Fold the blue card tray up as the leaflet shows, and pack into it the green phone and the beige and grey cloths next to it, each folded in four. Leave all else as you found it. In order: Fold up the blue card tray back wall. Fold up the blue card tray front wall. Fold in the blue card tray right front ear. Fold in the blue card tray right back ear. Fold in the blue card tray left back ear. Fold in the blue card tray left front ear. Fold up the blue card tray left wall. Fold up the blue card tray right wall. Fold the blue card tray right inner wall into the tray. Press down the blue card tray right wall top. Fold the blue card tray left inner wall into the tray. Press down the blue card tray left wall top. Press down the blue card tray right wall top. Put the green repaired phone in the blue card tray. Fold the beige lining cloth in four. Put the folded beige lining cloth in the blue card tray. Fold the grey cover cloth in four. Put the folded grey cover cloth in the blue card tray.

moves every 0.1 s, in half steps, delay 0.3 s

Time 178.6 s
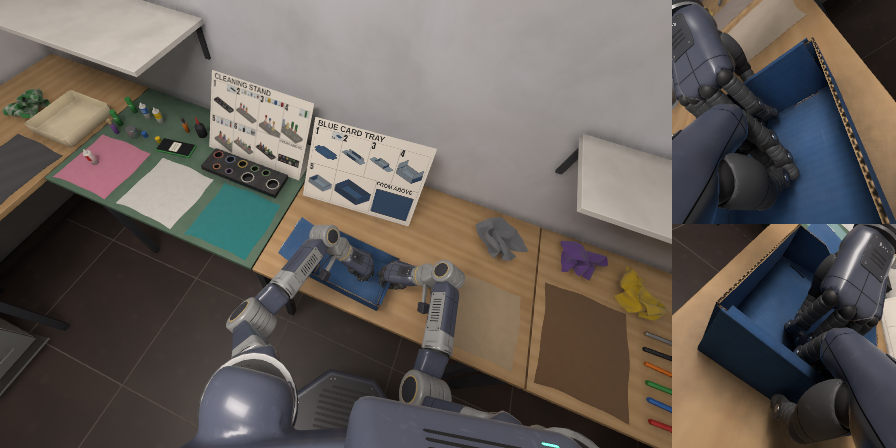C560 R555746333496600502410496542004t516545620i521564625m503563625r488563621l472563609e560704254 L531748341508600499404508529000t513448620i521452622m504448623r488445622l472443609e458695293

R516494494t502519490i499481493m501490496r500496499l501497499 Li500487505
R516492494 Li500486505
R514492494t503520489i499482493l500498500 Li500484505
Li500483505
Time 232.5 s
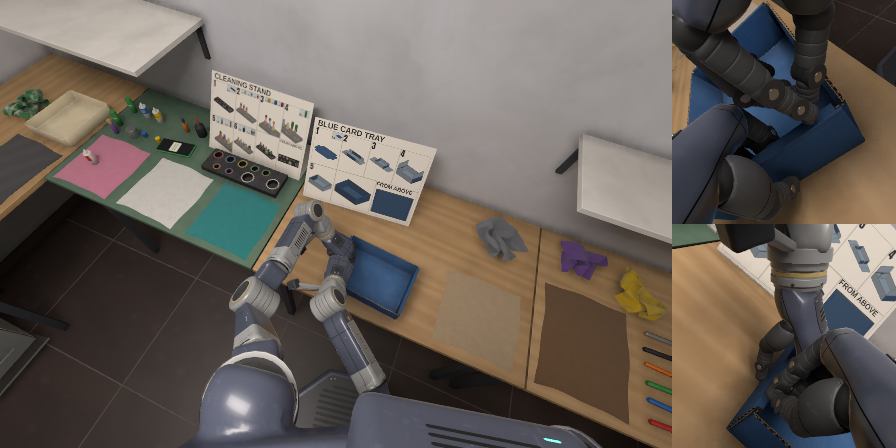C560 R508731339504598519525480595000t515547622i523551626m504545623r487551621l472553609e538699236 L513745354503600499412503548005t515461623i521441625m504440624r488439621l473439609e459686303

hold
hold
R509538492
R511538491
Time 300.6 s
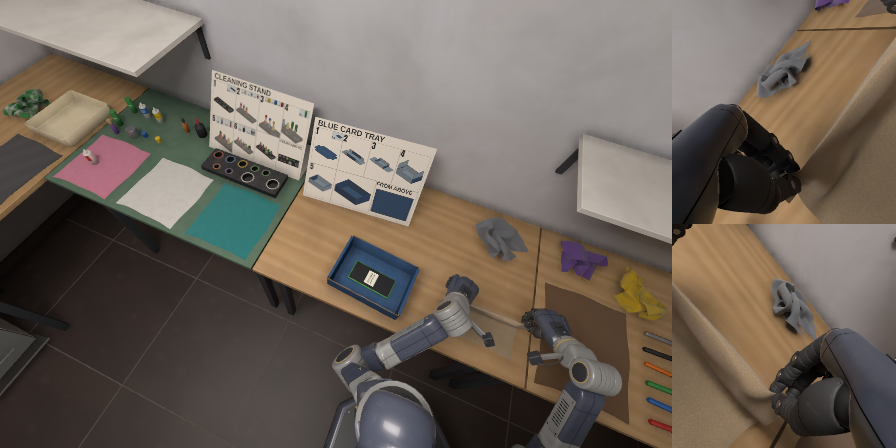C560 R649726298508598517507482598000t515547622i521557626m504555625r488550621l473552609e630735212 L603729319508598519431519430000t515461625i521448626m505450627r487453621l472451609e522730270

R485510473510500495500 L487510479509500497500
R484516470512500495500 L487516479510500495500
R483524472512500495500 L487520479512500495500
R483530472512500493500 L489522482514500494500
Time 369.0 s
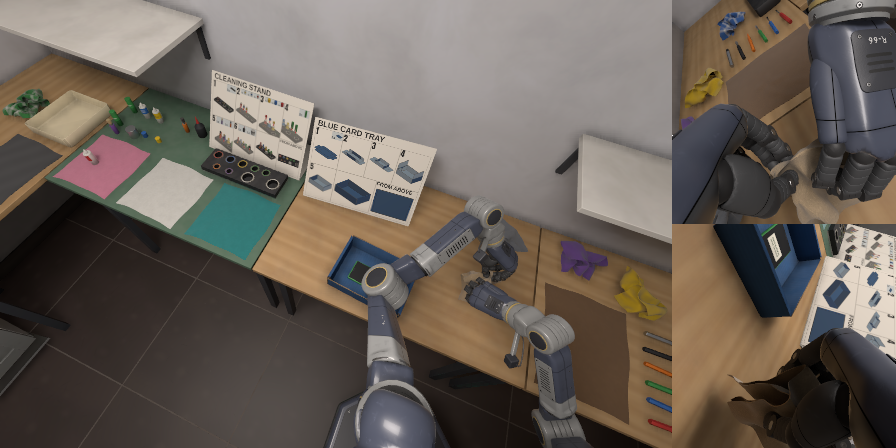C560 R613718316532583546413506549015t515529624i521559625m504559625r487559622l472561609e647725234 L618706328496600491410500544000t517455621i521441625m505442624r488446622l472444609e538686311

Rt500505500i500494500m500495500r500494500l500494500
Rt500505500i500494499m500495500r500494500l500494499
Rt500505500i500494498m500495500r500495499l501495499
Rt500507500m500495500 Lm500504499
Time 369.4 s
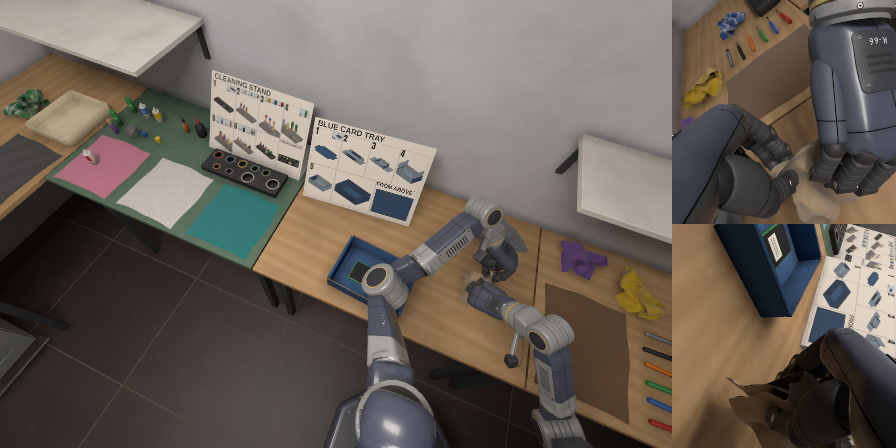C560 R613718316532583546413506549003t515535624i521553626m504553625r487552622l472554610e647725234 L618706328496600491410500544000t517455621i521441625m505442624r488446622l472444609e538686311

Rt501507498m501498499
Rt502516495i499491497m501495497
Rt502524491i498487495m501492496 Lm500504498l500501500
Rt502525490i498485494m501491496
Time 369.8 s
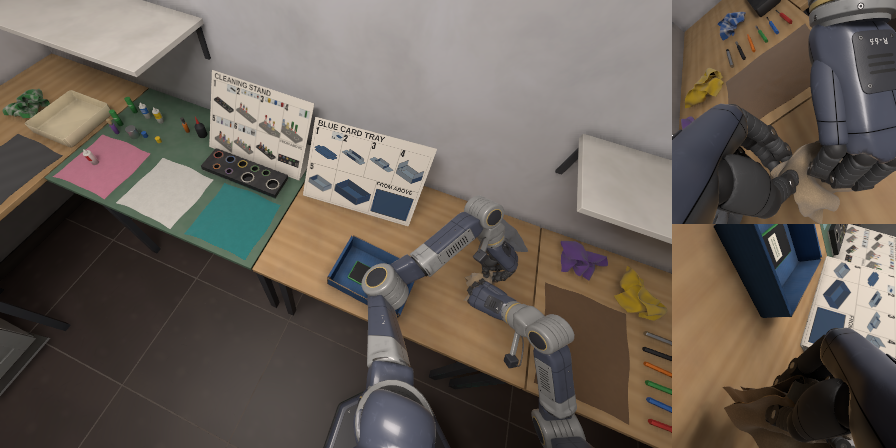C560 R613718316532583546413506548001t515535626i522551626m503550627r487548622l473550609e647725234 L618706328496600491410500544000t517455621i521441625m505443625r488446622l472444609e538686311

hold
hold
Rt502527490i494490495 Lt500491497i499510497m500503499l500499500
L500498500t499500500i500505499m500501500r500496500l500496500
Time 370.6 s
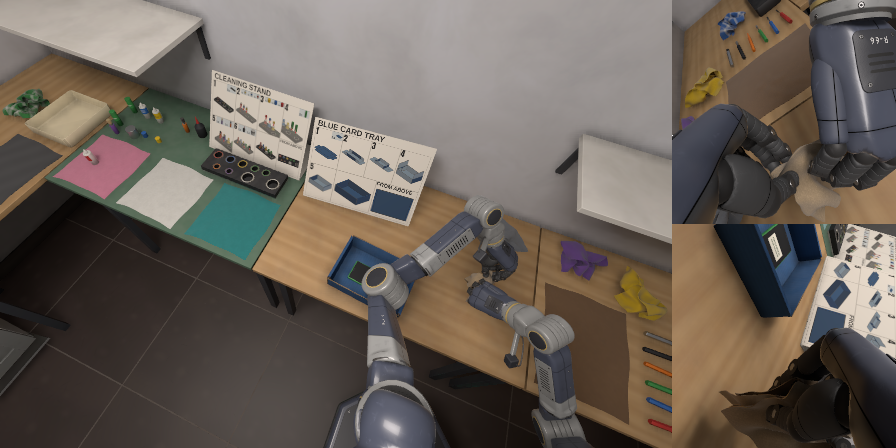C560 R613718316532583546413506549000t514535625i521550625m505551627r487548622l473550609e647725234 L618706329496600491410500544002t516459623i521441625m504442625r488443622l472442609e538686311

Ri495488495 L502492501t500509500i500492500m500492500r500491500l500492500
L500492500t500502500i500497500m500497500r500496500l500497500
L500490500t500508500i500492500m500491500r500491500l500490500
Ri500486494 L501490498t500512500i500488500m500488500r500489500l500488500
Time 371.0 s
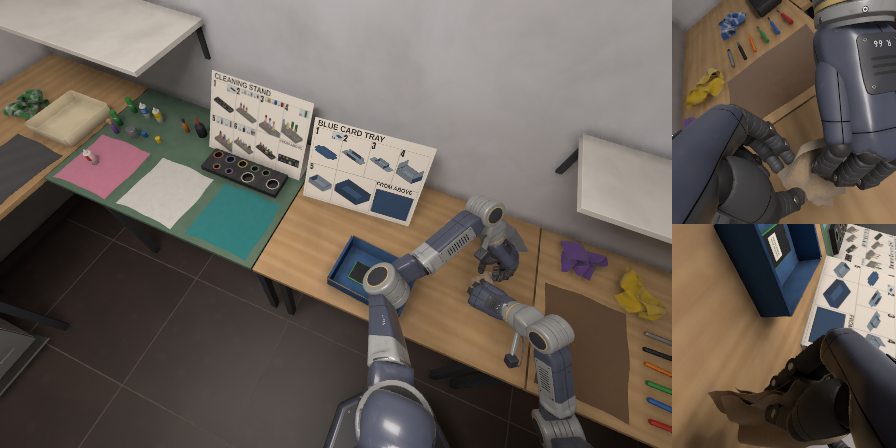C560 R613718316532583546413506549000t515535626i525549625m505551627r487547621l473549609e647725234 L618705329496600491410500544022t514472625i521435625m504435626r487437622l472434609e539685312

L501494498r500489500l500489500
L501496498
hold
Ri495488495 Ll500499500
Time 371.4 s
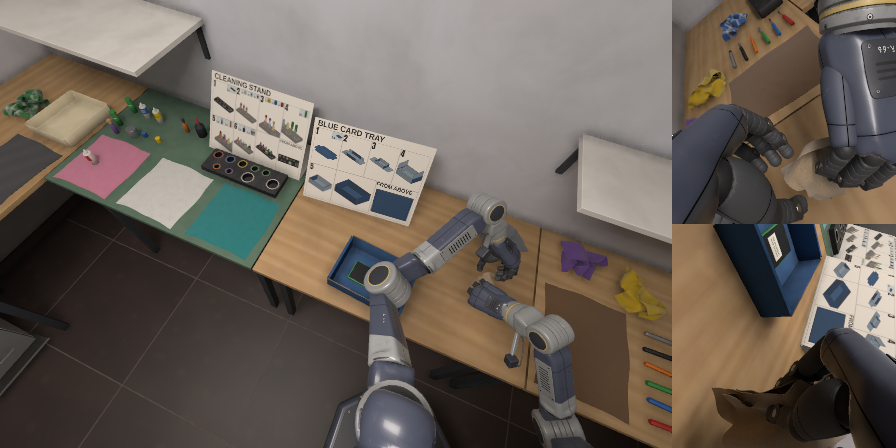C560 R613718316532583546413506549000t515535626i523549625m505551627r487547621l473549609e647725234 L618703329496600491410500544046t515483625i521422626m504423626r487423622l472421610e539684312

hold
hold
Ri499487494
hold
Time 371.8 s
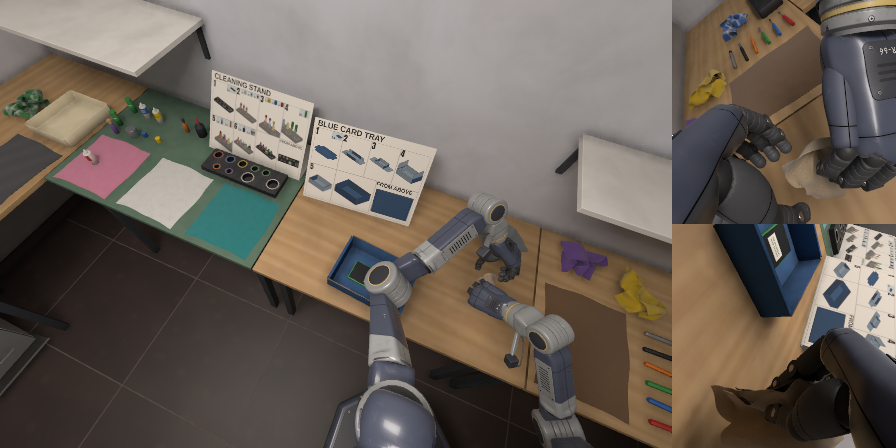C560 R613718316532583546413506549000t515535625i521550625m505551627r487547621l473549609e647725234 L618703329496600491410500544050t515486625i521421625m504421626r487421622l472418610e540683312

hold
Ri495488495
hold
hold
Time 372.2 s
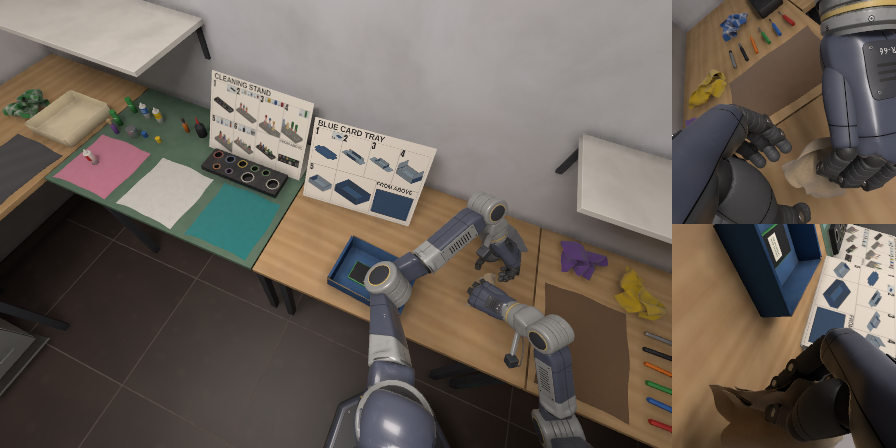C560 R613718316532583546413506549000t516535626i526549625m505551627r487547621l473549609e647725234 L618703329496600491410500544051t515486625i521421625m504421626r487421622l472418610e540683312

hold
hold
hold
hold
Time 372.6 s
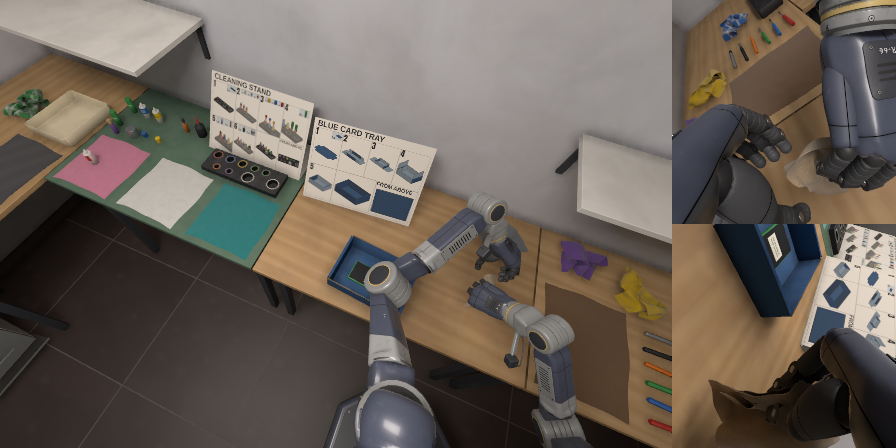C560 R613718316532583546413506549000t515535626i522549625m505550627r487547621l473549609e647725234 L618703329496600491410500544051t515486625i521421625m504421626r487421622l472418610e540683312

hold
L504500501499496502500t500501500i500499500m500498500r500498500l500498500
L510500503497494503500t500504500i500496500m500496500r500496500l500496500
L514504502493490504500m500495500r500495500l501496500
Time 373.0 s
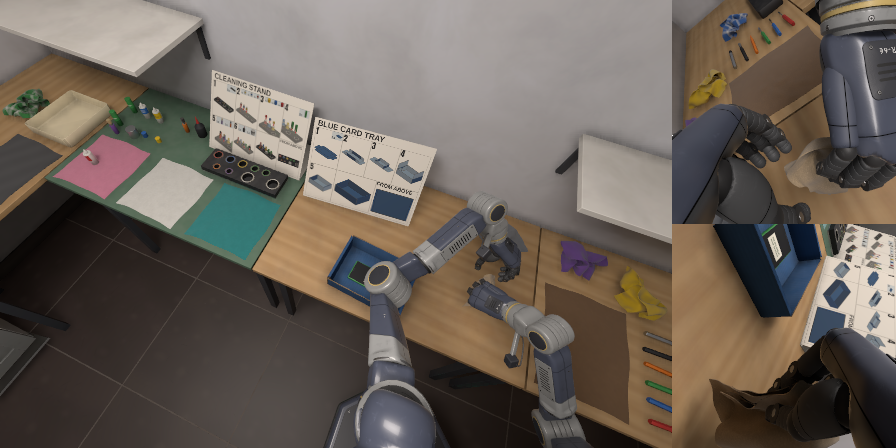C560 R613718316532583546413506549000t515535626i522549625m505550627r487547621l473549609e647725234 L618703329496600491410500544051t515486625i521421625m504421626r487421622l472418610e540683312

L516510503490486505500m500497500
L516516503489484509500t500503500i500497500m500497500r500497500l500498500
L513522500486484511500
L510530495487486509500
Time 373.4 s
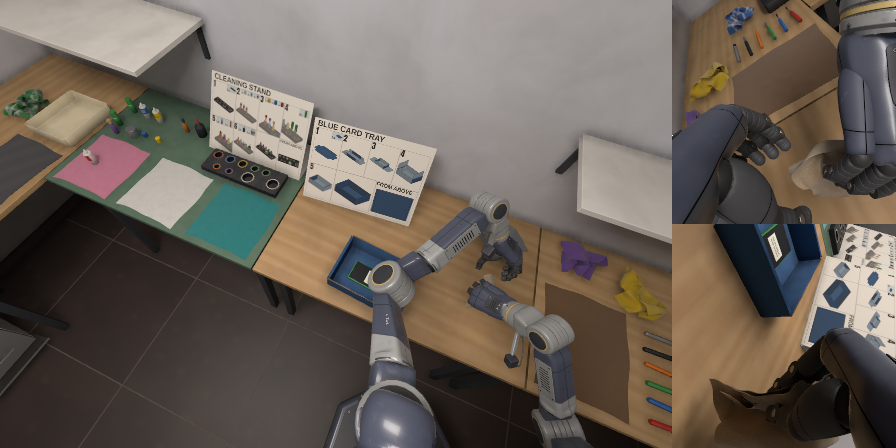C560 R613718316532583546413506549000t515535626i522549625m505550627r487547621l473549609e647725234 L621704330494599487408499539058t514489625i521417626m504417626r487416622l472414610e542683312

L506538493487488509500
L502534492489492507500
L500524492494496505500
L498512493498498501500
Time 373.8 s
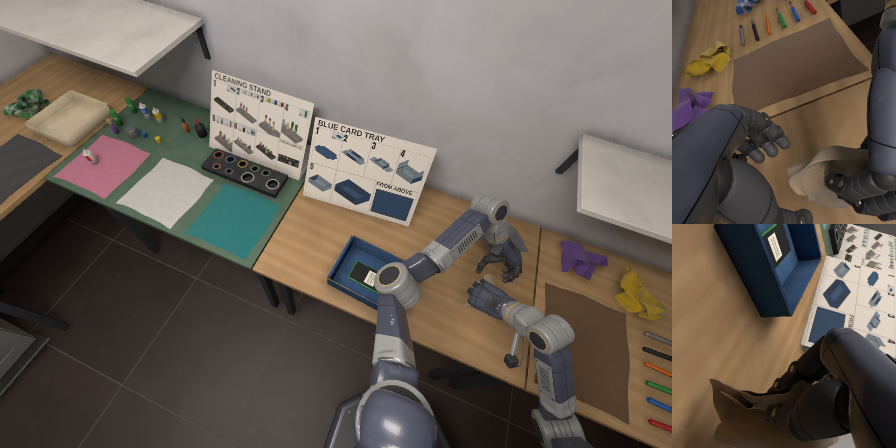C560 R613718316532583546413506549000t515535626i522549625m505550627r487547621l473549609e647725234 L623710330489596476404496528062t514491625i522415626m504415626r487414622l472412610e545683311

hold
hold
Lt501496500i499504500m500504500r500504500l500503500
Li499505500m500505500r500505500l500504500
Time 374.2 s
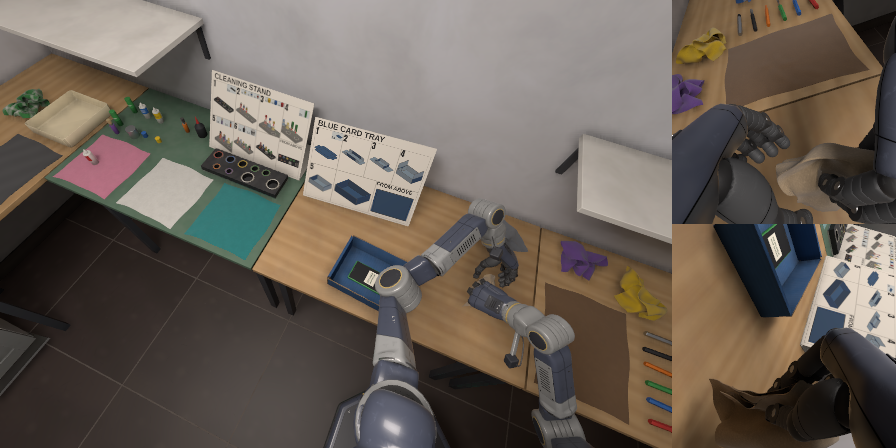C560 R613718316532583546413506549000t515535626i522549625m505550627r487547621l473549609e647725234 L623715329487595471403494525062t514491625i522415626m504415626r487414622l472412610e546685310

Lt500496500
Lt500495500i500502500l500502499
Lt500498500i500503500m500504500r500503500
Lt500496500i500505500m500506500r500505500l500504500
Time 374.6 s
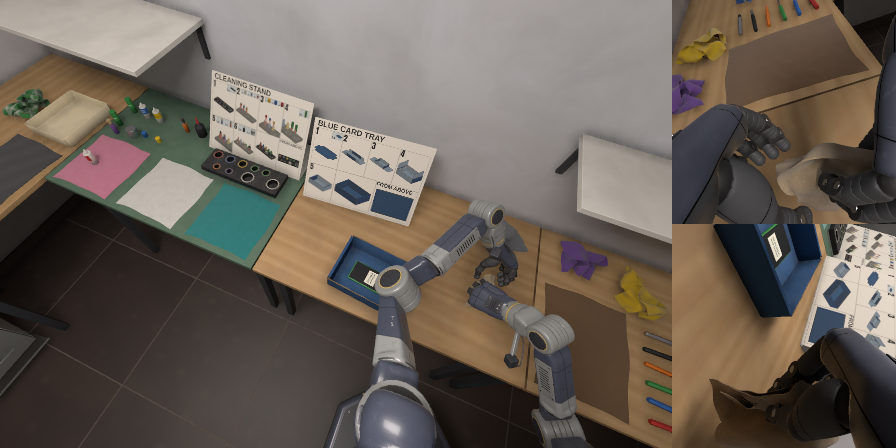C560 R613718316532583546413506549000t515535626i522549625m505550627r487547621l473549609e647725234 L623714329487595471403494525055t515488625i521419626m504418626r487418622l472416610e546686310

Lt500496500i500505500r500505500l500505500
Lt500494499m500501499
Lt500498500m500501500
Lt500495499i500504499m500502499
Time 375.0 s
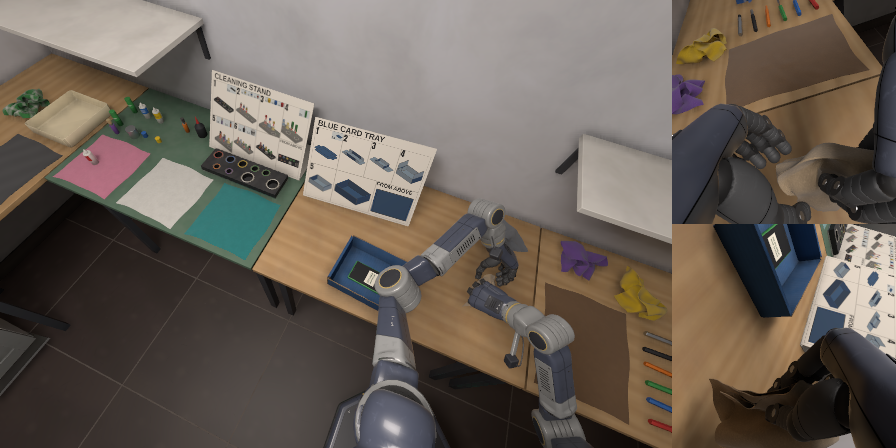C560 R613718316532583546413506549000t515535626i522549625m505550627r487547621l473549609e647725234 L623714329487595471403494525045t515484625i521424626m504424626r487423622l472420609e546686310

Lt500498500i500505500m500504500r500505500l500505500
Lt500496500i500505500m500505500
Lt500499500i501500500m499500500r500506500l500506500
Lt500492499i500503499m500502500r500505500l500505500
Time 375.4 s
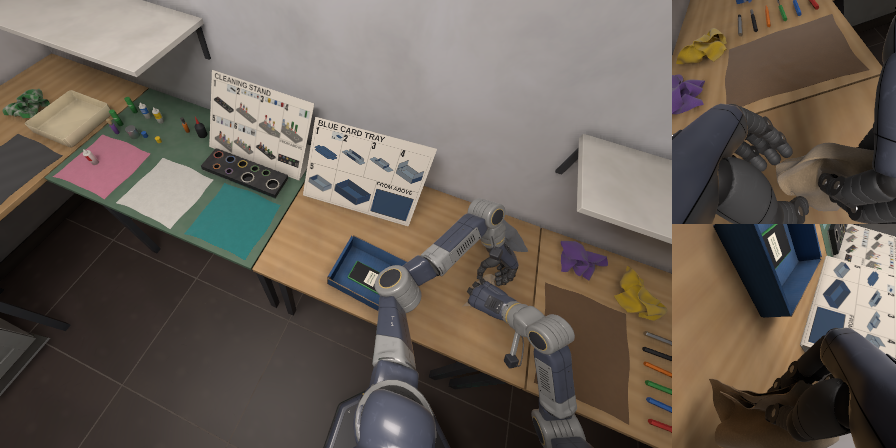C560 R613718316532583546413506549000t515535626i522549625m505550627r487547621l473549609e647725234 L623714329487595471403494525037t515479624i521428625m504426625r487425622l472423609e546685310

Lt500499500i500501500m500501500r500503500l500503500
Lt500493499i500505500m500503500r500504500l500503500
Lt500500501i500501501l501502500
Lt500498500i500504500m500505500
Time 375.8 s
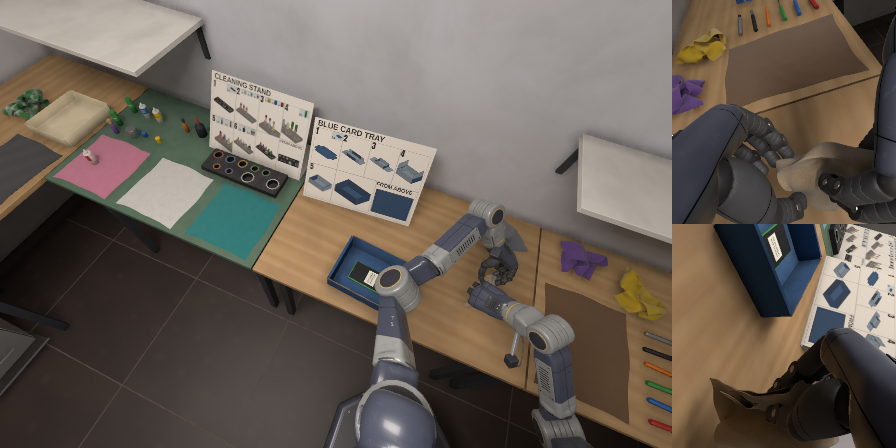C560 R613718316532583546413506549000t515535626i522549625m505550627r487547621l473549609e647725234 L623714329487595471403494525031t515475624i521430625m504429625r487432622l472430609e546686310

Lt500499501
Lt500497499m500501500r500503500l500503500
Lt501489497i500506498m500501499r500504500l500504500
Lt501482494i500510497m500504498l500504500
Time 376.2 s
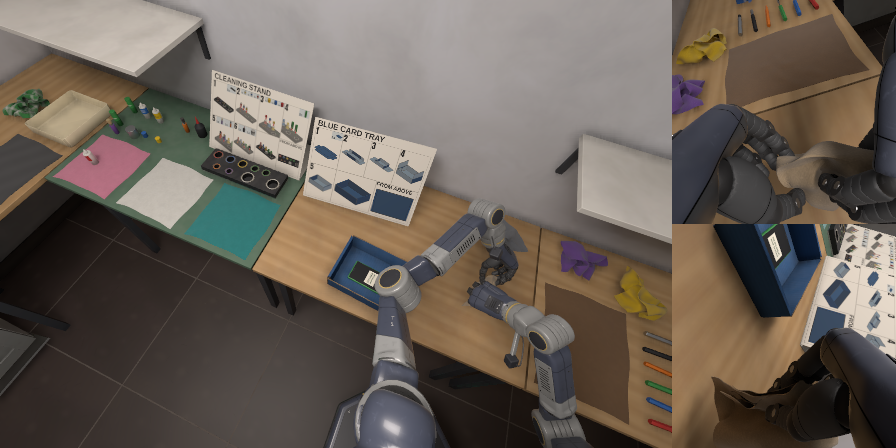C560 R613718316532583546413506549000t515535626i522549625m505550627r487547621l473549609e647725234 L623714329487595471403494525024t515473624i521434625m504434625r487435622l473432609e546686310

Lt501484495l500503500
hold
Lt501494498i500504499m500502500r500502500l500502500
hold
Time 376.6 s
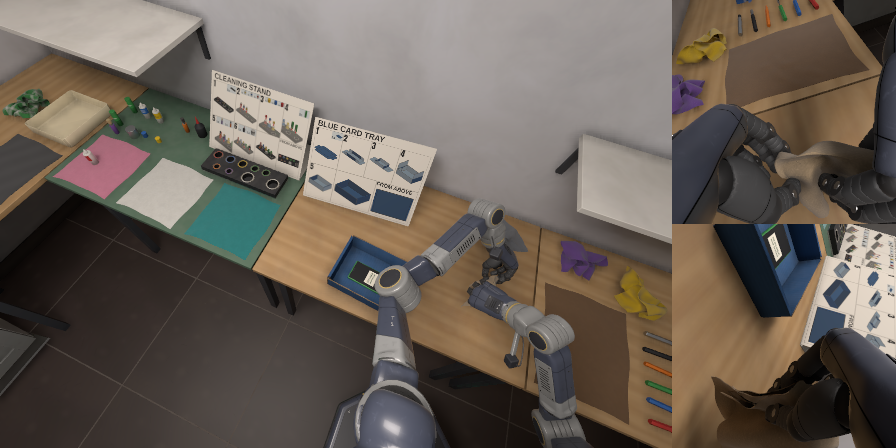C560 R613718316532583546413506549000t515535626i522549625m505550627r487547621l473549609e647725234 L623714329487595471403494525004t516458620i521442623m504437623r487439622l473437609e546686310

Lt501494498i499505499m500502500
Lt501493498i499506499m500502500r500502500l500502500
hold
Lt501492498i500507498m500502500r500502500l500502500
Li500508498m500502500r500502500l500502500
Lt501491497m500502500r500502500
Li500509498m500502500r500502500l500502500
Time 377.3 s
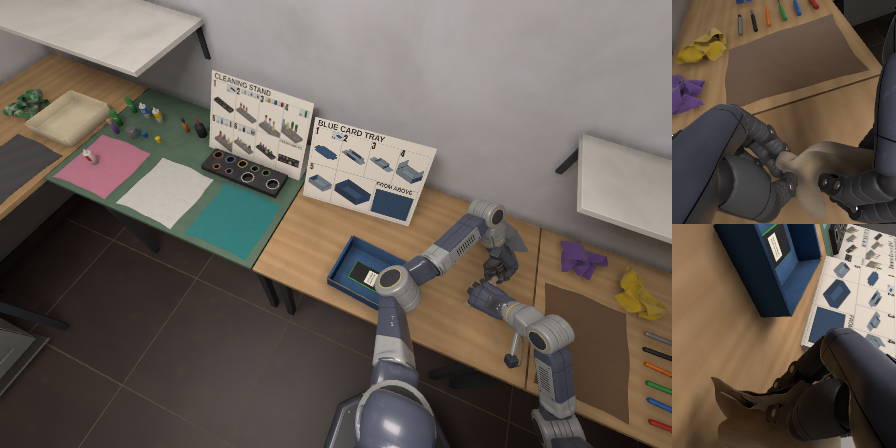C560 R613718316532583546413506549000t515535626i522549625m505550627r487547621l473549609e647725234 L623714329487595471403494525001t516457621i520442624m504440623r487442622l473440609e546686310

Lt501490496i499509497m500502500r500502500l500502500
Li499510497
Lt502490496m500502500r500502500l500502500
Lt502489496
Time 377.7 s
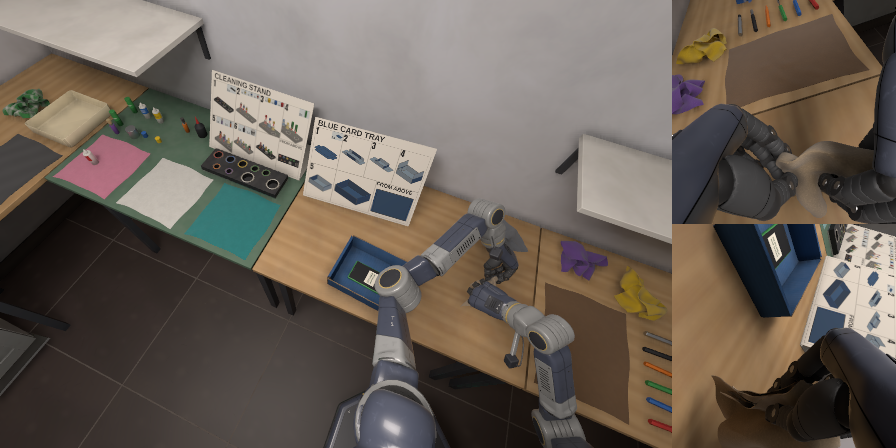C560 R613718316532583546413506549000t515535626i522549625m505550627r487547621l473549609e647725234 L623714329487595471403494525000t515456621i521443625m504443623r487444622l472443609e546686310

Rt502524491i498489495m499493496r500501500l499500500 Li500511496
Rt501515495i499498499m499499497r500505501l499505501 Lm500501500r500501500l500501500
Rt500503498i499507500m499507498r500511501l499510501 Lt502488496r500501500
Rt500497499i499509500m501510499r501508500l500513501 Lm500501500l500501500
Ri499511499m501509499r500507499l500509500 Li499512496r500501500
Ri499508500m500505500r500505500 Lt502488495m500502500r500501500l500501500
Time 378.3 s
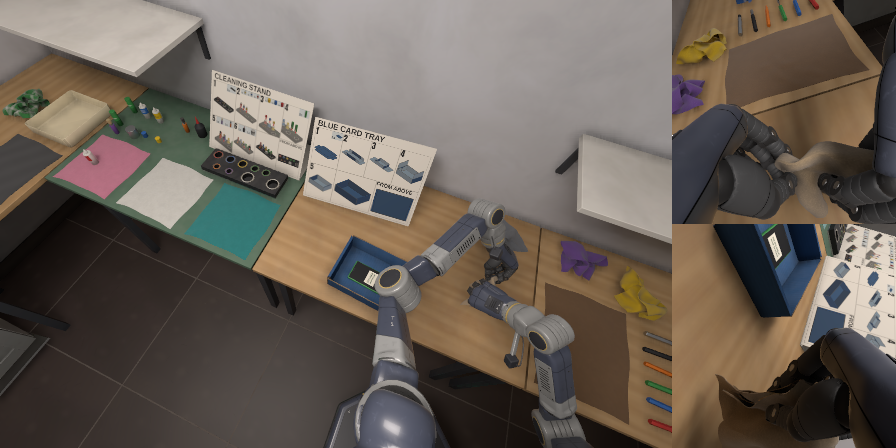C560 R613718316532583546413506549000t515536625i523550626m503551626r487549621l472550609e647725234 L623714329487595471403494525000t515456621i521443625m504445623r487446622l472445609e546686310

Ri499503500 Ll500501500
Ri500499500 Lt502488495i498513496r500501500
Rt500494500i500505500m500506500r500507500l500507499 Lr500501500l500501500
Lt503487495m500501499
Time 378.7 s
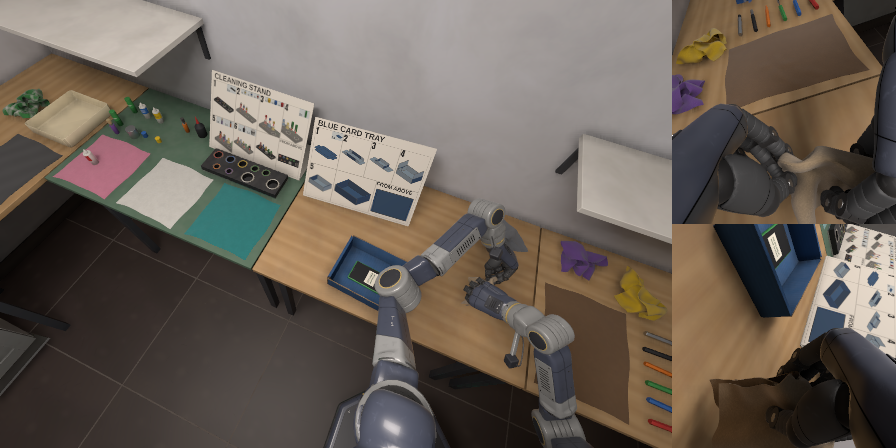C560 R613718316532583546413506549013t515533624i521561625m504561625r487559621l472563610e647725234 L623714329487595471403494525000t515455622i522442626m504446624r487448622l472446609e546686310

Ri500505500 Li499514495r500501500l500501500
Lm500501500r500501500
R499498498502500501500t500493500i500506500m500506500r500507500l500506500 Ll500501500
R498496493503498503500t500492500i500507500m500507500r500508500l500507500 L498492499500502500500t503486494m500502500r500501500e499490502
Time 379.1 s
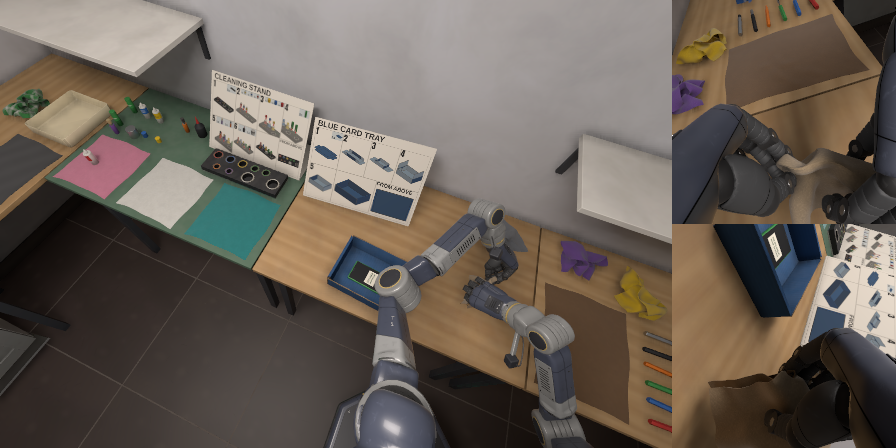C560 R613718316532583546413506549023t515528624i521566625m504566625r487566622l472569609e647725234 L623714329487595471403494525000t514455622i521443626m504447623r487449622l472447609e546686310

R497494491503496503500 L496486499501504498500e501488504
R497492491503496503500t500490500i500510500m500510500r500510500l501506500 L496482499501506498500l501501500e503486503
R496494493503498503500t500494500i500506500m500506500r500505500l500505500 L496478499499508498500
R496494493503498503500t500488500i500512500m500512500r500512500l500513500 L494474500499510498500r500501500
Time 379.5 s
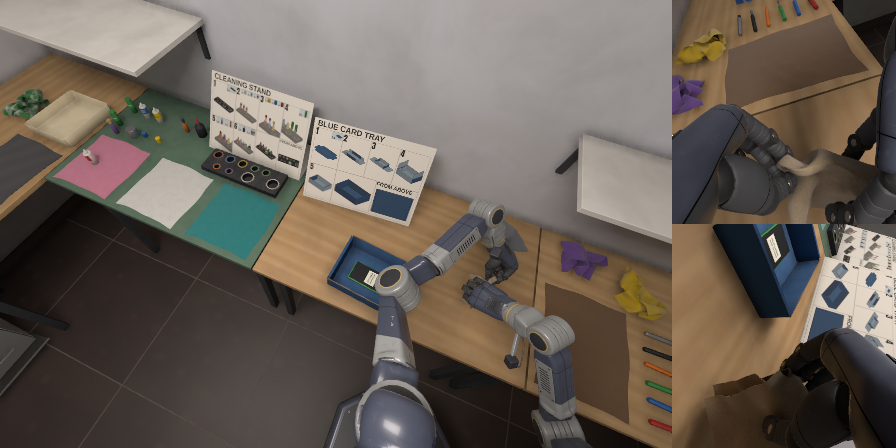C560 R613717315530583547412504548036t515521624i521572625m504573625r487573622l472575609e646726233 L623713329487595471404495526000t514455622i522443626m504448624r487450622l472448609e546684310

R497492491505498504500t501496500i500504500m500504500r500504500l500504500 L494474500499510498500
R498492491505496504500t501489500i500510500m500510500r500510500l501507500 L494474500499510498500
R497494491503496503500t500496500i500504500m500504500r500503500l500503500 L494478500499508498500
R497494491503498503500t500488500i500511500m500511500r500511500l500508498 L496484501
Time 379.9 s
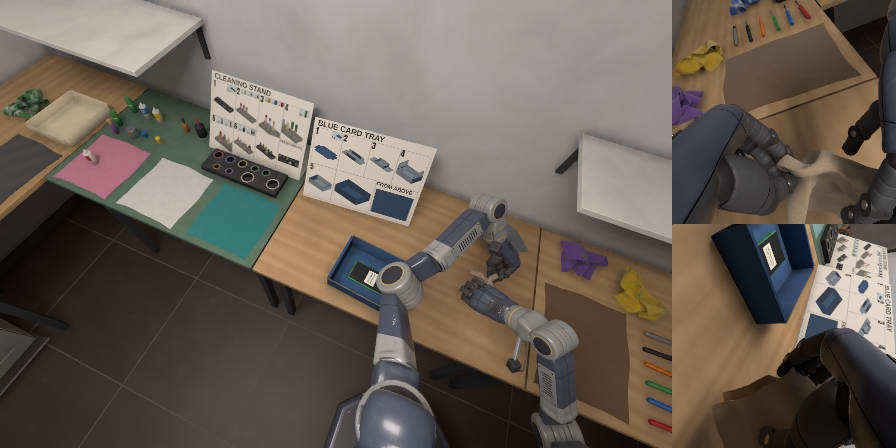C560 R612716314527582550411501546057t514511624i521583625m504583625r487583622l472586609e646727231 L622709329487595472406497533000t514455622i522443626m504448624r487450622l473449609e547681311

R496494493504498501500t500485500i500514500m500514500r500514500l500510496 L498490499500502500500
Rl500509496 L499494498500502500500
Rl499508496
hold
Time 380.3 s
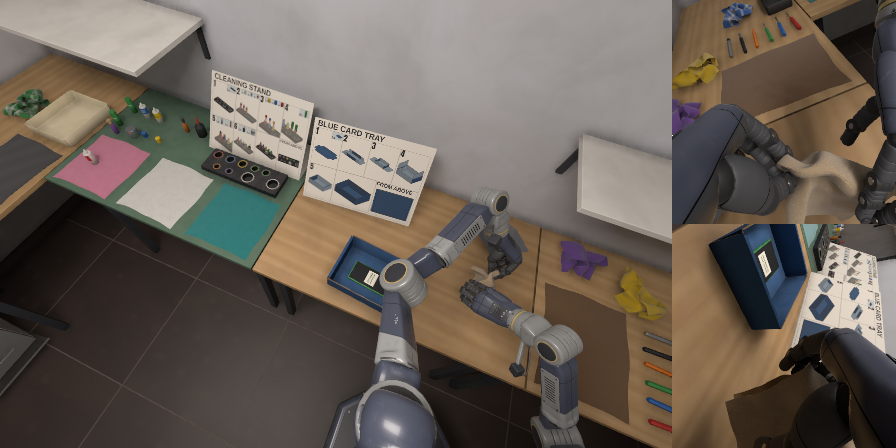C560 R611715312524581553410498544071t515504625i521590626m504590625r487590622l473591609e646727229 L621705330487595471407498537000t514455622i522443626m504448624r487451622l473449609e548679311

L499500498
hold
hold
hold
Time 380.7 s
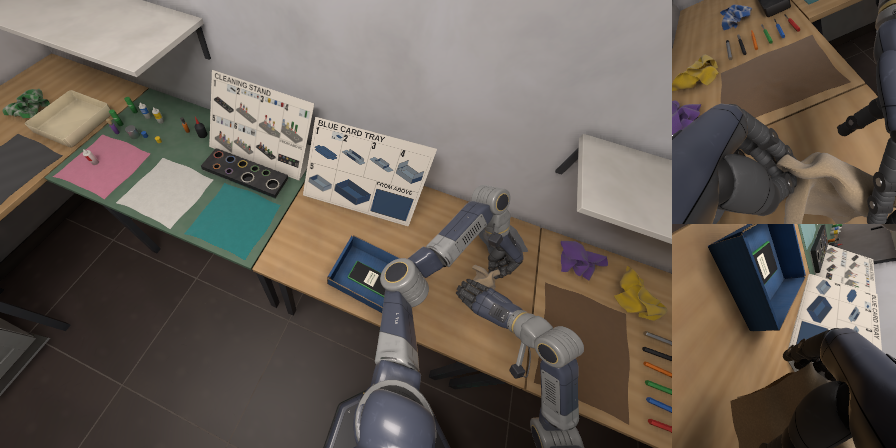C560 R611714312524581554410497543096t515491624i521602625m504602625r487602622l473599605e646728229 L621704330487595471407498538000t514455622i522443626m504448624r487451622l473449609e549678311

hold
hold
hold
hold
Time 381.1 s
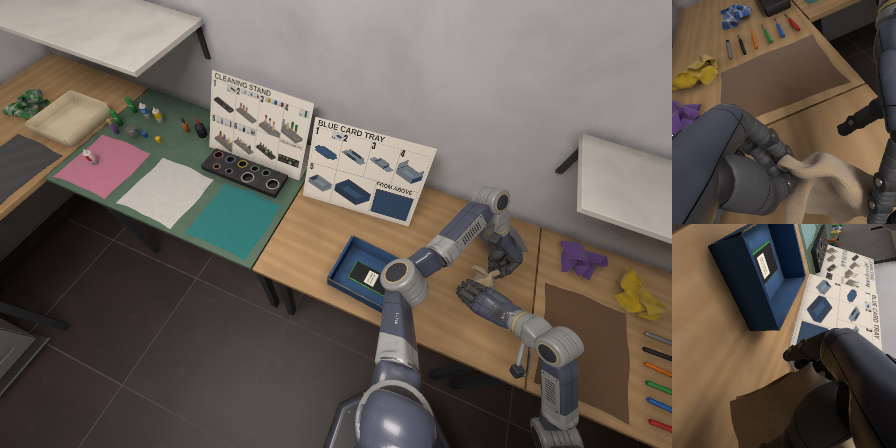C560 R611714312524581554410497543096t515491624i521602625m504602625r487602622l473599605e646728229 L621704330487595471407498538000t514455622i522443626m504448624r487451622l473449609e548678311

R492498491
R484494485
R475490478
R471486470499500502500t500504500i500498500m500497500r500497500l499500500
R476480461499504504500i500497500
R486474456500510506500t500507500i500494500m500493500r500494500l500497501
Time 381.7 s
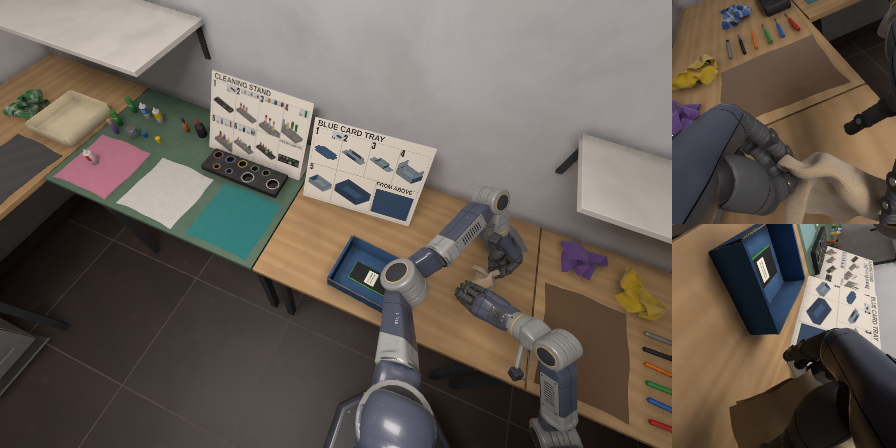C560 R609714310524581554410497544096t515491624i521602625m504602625r487602622l473599605e645728229 L621704330487595471407498538000t514455622i522443626m504448624r487451622l473449609e548678311

R492470458500512508500t500505500i500490500r500490500l500495502
R496470463499512510500t500509500i500489500m500491500r500489500l500495502
R497474474500510508500t500511500i500490499m500488500r500489500l499494502
R499482483501506504500t500506500i500501500m500498500r500497500l499499500
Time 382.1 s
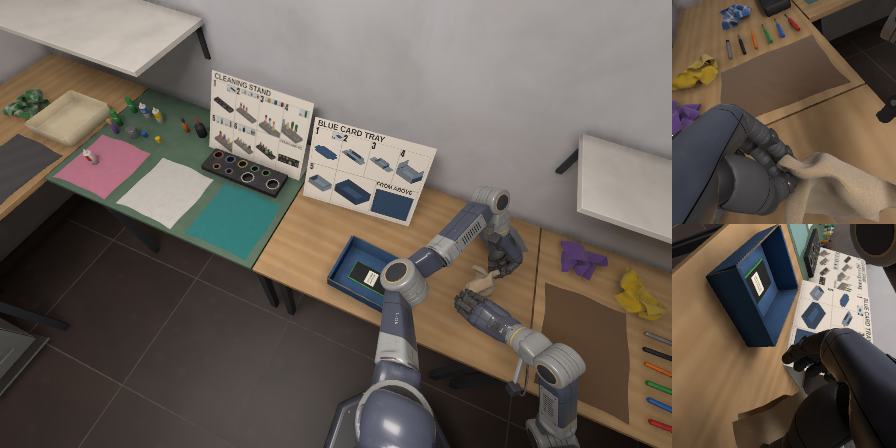C560 R604708301523582552413493549083t515498624i521595626m504596625r487596622l473593608e643728229 L621704330487595471407498538000t514455622i522443626m504448624r487451622l473449609e548678311

R501490490i500499500m500498500r500498500l499499500
Rt500503500i500497500m500499500r500498500l499501499
Rt500511500i500490500m500495500
Rt500501500i500501500m500499500
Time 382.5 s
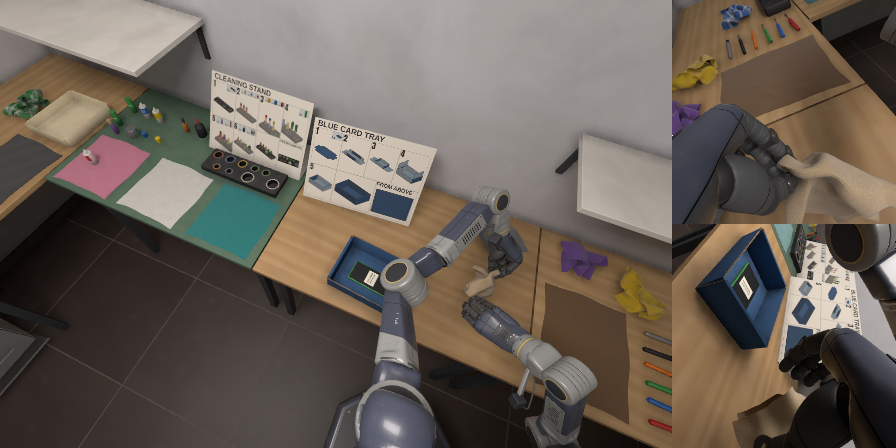C560 R604704297522583552416489553068t515506624i521589626m504589625r487587622l473586610e643728230 L621704330487595471407498538000t514455622i522443626m504448624r487451622l473449609e548678311

R499500498499502502500t500507500i500497500m500497500
R501500498498504506500t500497500i500502500 L499498498500498500500
R502500499499504510500t500499500m501500500 L497496497500494500500
R507500498499508518500i500501500m500499500l499503499 L492494498500490500500
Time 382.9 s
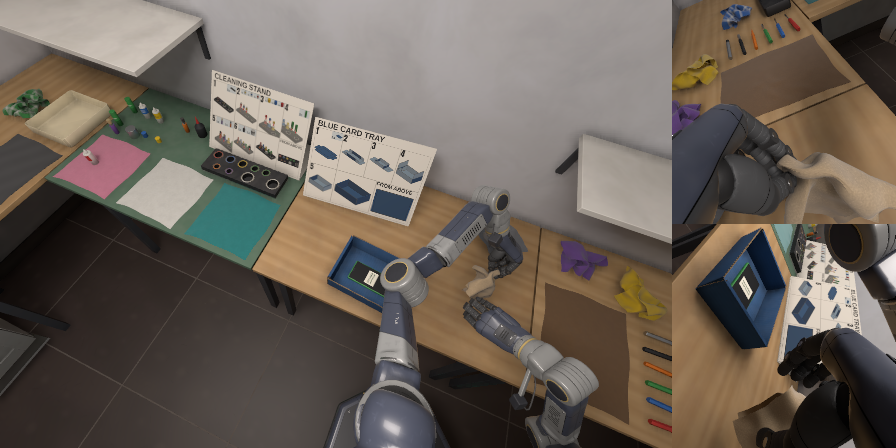C560 R604704297522583551416489553058t515512624i521584626m504586625r487585622l473584611e643728230 L621704330487595471407498538000t514455622i522443626m504448624r487451622l473449609e548678311

R509502497499510525500i500499500m500498500r500499500l499502499 L492490500500488500500
R511504497500512529500l499502499 L492488500501484498500
R514504496498514533500i500500499m500500501r500498500l499504498 L490488497501482498500
R512504495498514535500t500505500i500498500m500499500l499502498 L490490499500482500500
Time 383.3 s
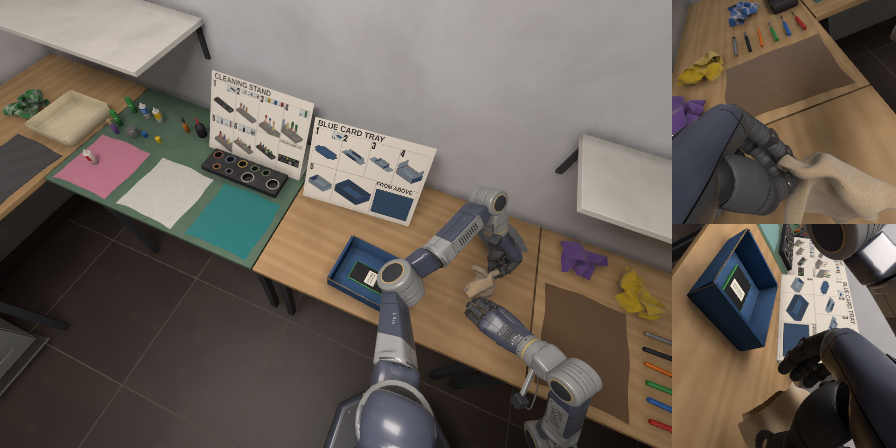C560 R605705296515586549420481558059t515511624i521584626m504585625r487585622l473583611e642729228 L621704330488595471405498532000t514455622i522443626m504448624r487451622l473449609e547679312

R513504498498514535500t500502500m500498500r500498500l499505498 L492488500500482500500
R513504498498516535500t500505499i500497500l500500498 L490488499500482500500
R513504498498516535500t500499500m500498500l500500499 L487490500500484500500
R513504498500514535500t500499500i500499500r500499500l500498500 L489490501500484500500e479502502
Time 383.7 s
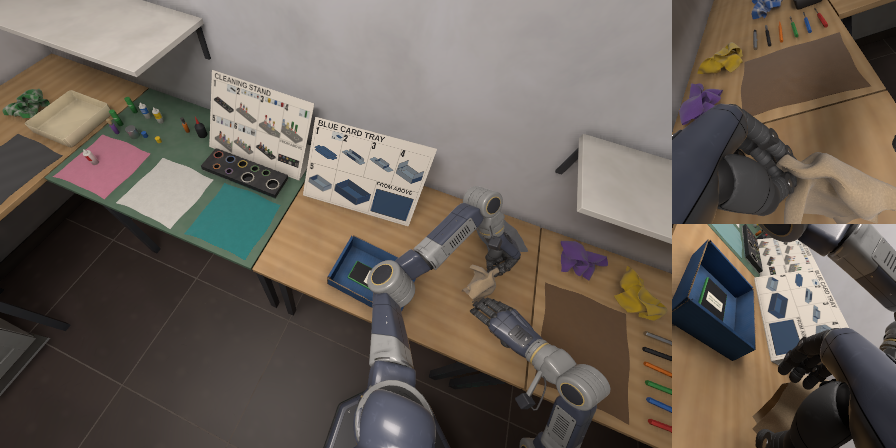C560 R608706296496588547436461566054t515513624i521582625m504582625r487583622l473584610e637734215 L619701330493595470402499518000t514455622i522443626m504448624r487451622l473449609e540683312

R516506496500514534500t500500501r500498500l500498500 L492488500500482500500
R514506496498514533500t500501500m500499500 L492488500500482500500
R514506496498514535500t500501500l500498500 L490490499500482500500
R514506496498516535500t500505500i500497500m500498500 L490490499500482500500
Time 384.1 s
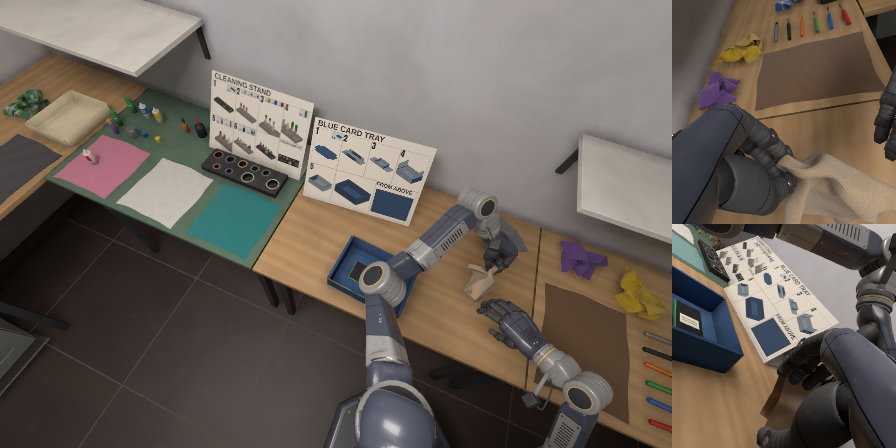C560 R610707296478585548457447573052t515513624i521580625m504581625r487581622l473583609e630736204 L617699331497595469400499505000t514455622i522443626m504448624r487451622l473449609e535684312

R514508496498516535500t499500500i501500500m500499500r500499500l500499500 L490488499500482500500
R512508495498514535500t500504500i500498500m500498500 L490488499500482500500
R512508493498514535500t500500499m500499500r500498500l500498500 L490490499500482500500
R512506493498514535500t500499500m500499500 L490490499500484500500
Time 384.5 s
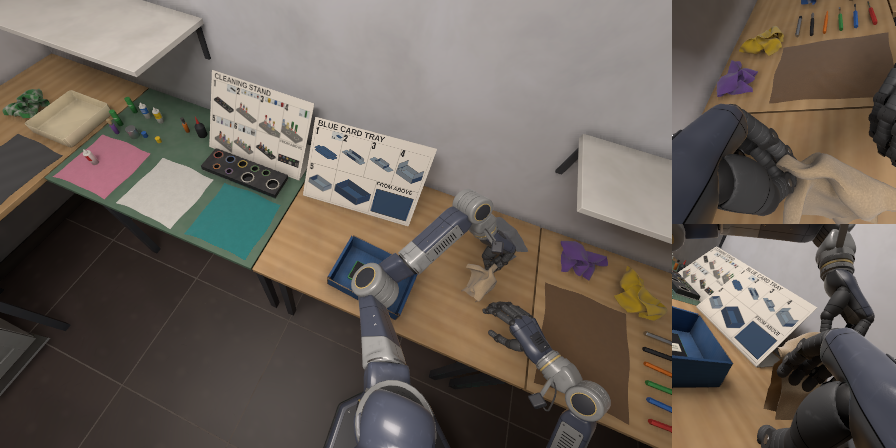C560 R612708295463579550478441577048t515516625i521579625m504579625r487580622l473582609e625736198 L615697331501595469400499492000t514455622i522443626m504448624r487451622l473449609e532686312

R512506495498514535500t500499500r500498500 L490488499500484500500
R513508498498516533500i500499500m500499500 L490488499500482500500
R511508497498516533500r500498500l500499500 L492488500500482500500
R510508495498514535500t500505500i500497500m500498500 L492488500500482500500e483496501
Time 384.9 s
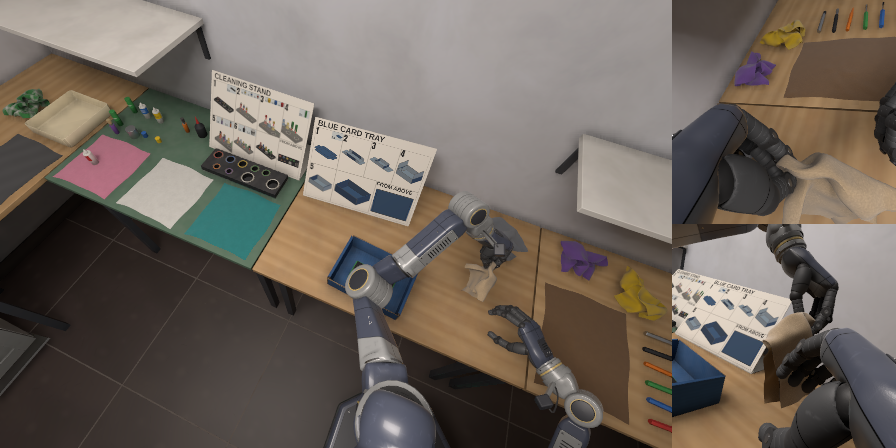C560 R615709295447566554506440580047t515516624i521578625m504578625r488578622l473580609e616734188 L613694331506595469403499477000t514455622i522443626m504448624r487451622l473449609e527687311

R512508495498514535500t500502500m500498500l500498500 L492488500502482501500
R512508495498514535500t500506499i500497499 L490488499502482501500
R512508495498514535500t500499500i500499500r500499499l500498500 L490488499500482500500
R512508495498514535500t500499500m500499500 L490490499500484500500
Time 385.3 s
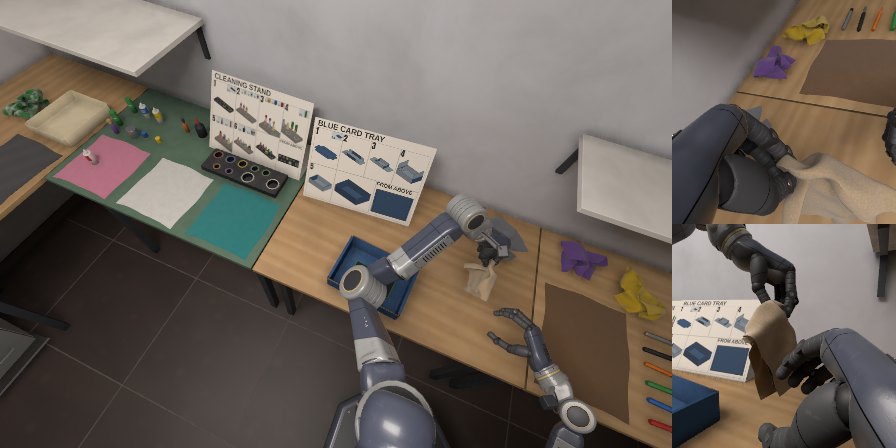C560 R617711294438551559531446578042t515519624i521576625m504576625r488576622l473579609e610732182 L611692332510595471407499464000t514455622i522443626m504448624r487451622l473449609e524687311

R510508495498514535500i500501501r500498500e467486484 L490488499500484500500
R510508495498516533500t500504500i500498500m500499500 L490488499500482500500
R510508495498516533500t500502500m500498500l499498500 L492488500500482500500
R510508495498514535500t500505499i500496499r500499500 L492490500500482500500
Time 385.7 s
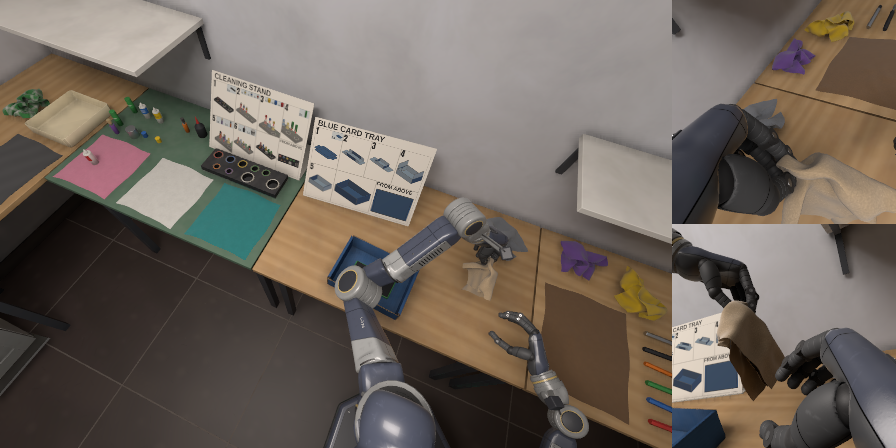C560 R620712294433537565550457575041t515519624i521575625m504575625r488575621l473577609e605730178 L610690332513595472412499453000t514455622i522443626m504448624r487451622l473449609e522688311

R510506495498514535500t500500501i500499500m500498500r500499500l500498500 L492488500500482500500
R510506495498514535500t500503500i500498500r500499500 L490488499499482502500
R510506495498514535500t500498500i500501500r500498500l500499500 L490488497499484502500
R509506497499514531500t500499500i501500500m500499500r500499500e487488488 L492490498500486500500
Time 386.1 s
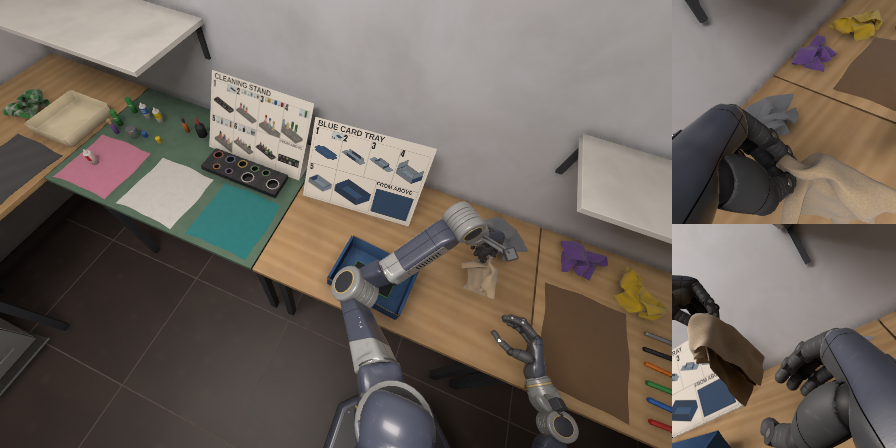C560 R622713294434520572567474569035t515523624i521572625m504573625r488574622l472575609e598726175 L608688332517595474419499441000t514455622i522443626m504448624r487451622l473449609e520687311

R507506496500512527500t500499500r500499500l500499500e491492487 L494492498500486500500
R506506495500508521500i500499500 L496494499502488501500
R503504497500506515500e503496490 L497496497502492501500
L499496498
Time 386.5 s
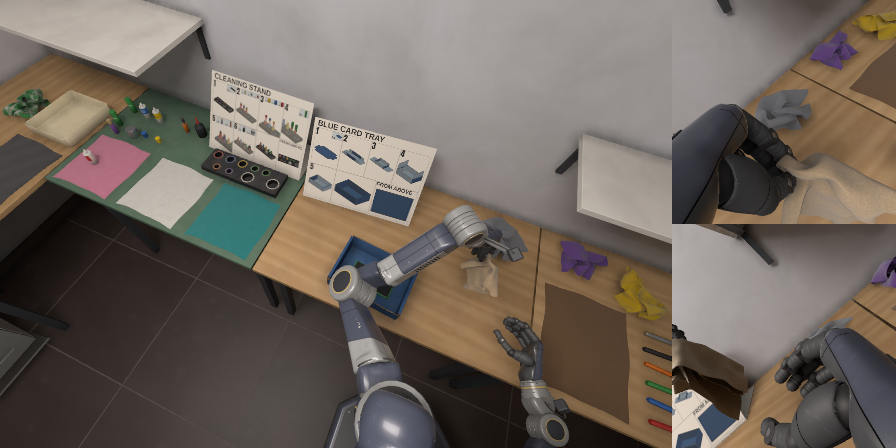C560 R624714293439505579579493561035t515522624i521572625m504572625r488572622l472574609e594723172 L606686333520595476427498432000t514455622i522443626m504448624r487451622l473449609e518687311

hold
hold
hold
hold
